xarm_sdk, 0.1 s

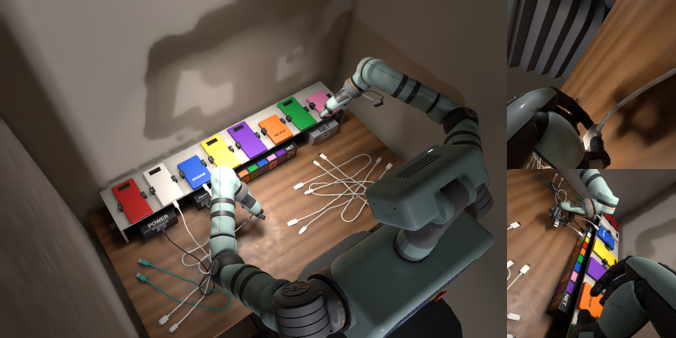R 499 -267 1043, 8 -2 -100, 26 97 0, 11, tips 14 22 90, 14 56 91, 5 37 63. L 432 66 844, 10 -29 -95, 95 33 0, 5, tips 15 -27 90, 15 -52 91, 6 -38 53. Base. Camera -61 446 2074, 44 -32 -84, -56 -83 2
right.set_servo_cartesian([498.6, -266.8, 1042.7, 179.7, 4.9, 165.2])
right.set_gripper_position(119)
right.move_thumb(14.2, 22.3, 90.5)
right.move_index(14.4, 55.8, 91.4)
right.move_middle(5.4, 36.6, 62.5)
left.set_servo_cartesian([431.6, 65.9, 844.0, 179.8, 17.8, 109.0])
left.set_gripper_position(56)
left.move_thumb(14.6, -26.8, 89.8)
left.move_index(14.9, -51.6, 91.4)
left.move_middle(5.7, -37.8, 53.1)
base.move(0.0, 0.0, 0.0)

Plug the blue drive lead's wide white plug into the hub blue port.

right.set_servo_cartesian([498.5, -267.0, 1042.6, 179.7, 4.9, 165.2])
right.set_gripper_position(120)
right.move_thumb(14.3, 22.3, 90.5)
right.move_index(14.3, 55.9, 91.4)
right.move_middle(5.4, 36.8, 63.0)
left.set_servo_cartesian([437.3, 40.9, 863.6, 180.1, 18.2, 122.6])
left.set_gripper_position(0)
left.move_thumb(14.6, -32.8, 87.8)
left.move_index(15.9, -44.6, 88.4)
left.move_middle(5.8, -38.1, 52.9)
base.move(0.2, 0.0, 0.0)
